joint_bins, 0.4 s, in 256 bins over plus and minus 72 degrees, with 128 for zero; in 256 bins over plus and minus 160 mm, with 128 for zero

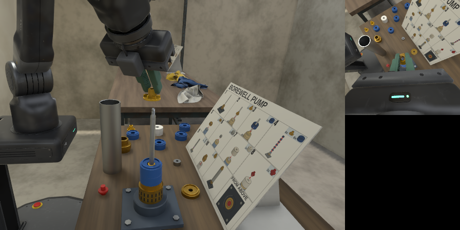R joints 54 42 52 37 102 68, 447 -395 1033, 31 56 -77, 87 -49 0, 14. Torso joints 387. Base. Camera 406 -839 1129, 18 92 -33, 98 -17 6

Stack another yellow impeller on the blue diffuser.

128 129 130 128 125 126 0 128 128 128 128
